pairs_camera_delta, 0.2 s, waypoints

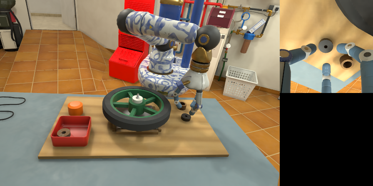R 179 51 668, -9 87 49, -20 -50 84, 44, tips 0 -30 147, 26 15 147, -26 15 147. Camera 1277, 9 -87 -49

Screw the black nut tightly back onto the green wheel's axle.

position x=+0 y=+19 z=+10 grip=-3 thumb thumb_x=+0 thumb_y=+3 thumb_z=+0 index index_x=-3 index_y=-1 index_z=+0 middle middle_x=+3 middle_y=-1 middle_z=+0
